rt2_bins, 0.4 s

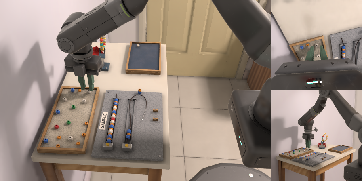R 664 -121 38, 0 0 -100, -99 16 0, 20. Base. Camera 443 575 637, 6 -75 -66, -100 -7 0

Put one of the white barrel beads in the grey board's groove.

0 128 125 123 128 128 128 209 128 128 128
